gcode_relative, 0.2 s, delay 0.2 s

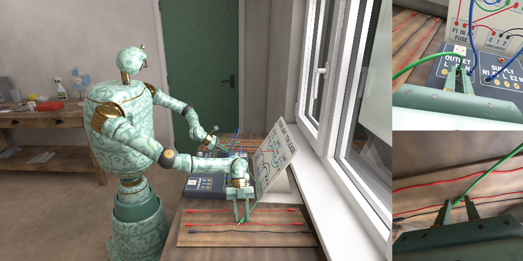R 636 -345 25, 10 -56 -82, 99 17 1, 32. L 559 140 72, 82 1 -57, 0 -100 0, 11. Base. Camera 623 -1115 717, -17 91 -37, 98 16 -7

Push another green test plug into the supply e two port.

T1 G91 G1 X-0.7 Y0.6 Z-2.1
T2 G91 G1 X0.4 Y-0.8 Z-6.9 A0.0 B0.0 C0.0 S0.0
